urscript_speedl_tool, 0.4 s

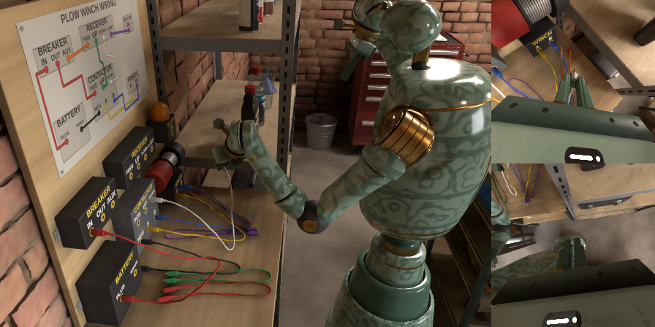R 310 376 1200, -34 94 2, 6 0 100, 6. L -73 606 1038, -31 77 56, 87 0 49, 14. Base. Camera 794, 0 50 87, 100 0 0

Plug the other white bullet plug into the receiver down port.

speedl(in_tool([0.000, 0.000, 0.000, 0.00, 0.00, 0.00]), a=5) # right
rq_move(236) # right
speedl(in_tool([0.045, -0.126, -0.075, 0.45, 0.00, -0.54]), a=5) # left
rq_move(255) # left
set_base([0.000, 0.000, 0.000])
